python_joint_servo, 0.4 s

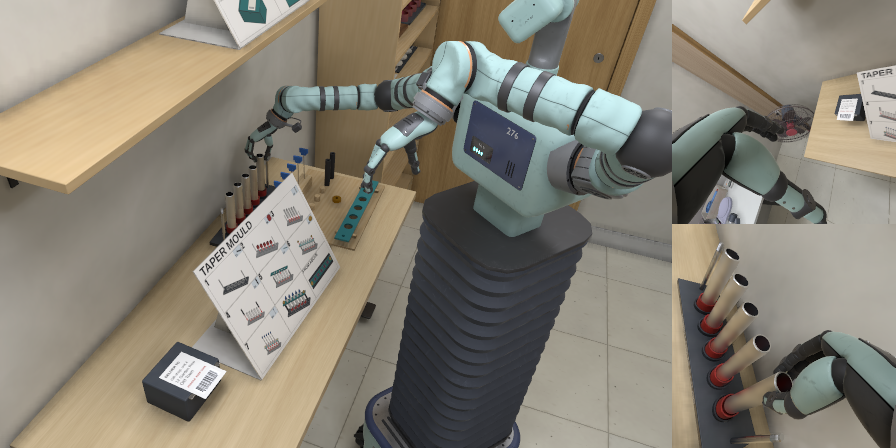R joints -12 58 20 81 82 -63 7, 343 -640 151, 1 1 -100, 97 -24 1, 18, tips 12 25 104, 17 56 105, 3 55 105. L joints 123 64 -86 108 122 -96 100, 439 113 551, 0 0 -100, -100 0 0, 81, tips 13 10 103, 18 -89 104, 3 -90 105. Torso joints 429. Base. Camera 949 743 1067, -43 -67 -61, -86 51 5
right.servo_j([-0.216, 1.018, 0.342, 1.419, 1.431, -1.092, 0.131])
right.gripper.move(0.018)
right.move_thumb(0.012, 0.025, 0.104)
right.move_index(0.017, 0.056, 0.105)
right.move_middle(0.003, 0.055, 0.105)
left.servo_j([2.143, 1.116, -1.493, 1.892, 2.128, -1.668, 1.752])
left.gripper.move(0.081)
left.move_thumb(0.013, 0.010, 0.103)
left.move_index(0.018, -0.089, 0.104)
left.move_middle(0.003, -0.090, 0.105)
torso.move(0.429)
base.move(0.000, 0.000, 0.000)

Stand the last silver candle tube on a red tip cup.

right.servo_j([-0.210, 1.001, 0.331, 1.406, 1.416, -1.074, 0.112])
right.gripper.move(0.003)
right.move_thumb(0.014, 0.040, 0.099)
right.move_index(0.017, 0.046, 0.102)
right.move_middle(0.004, 0.049, 0.103)
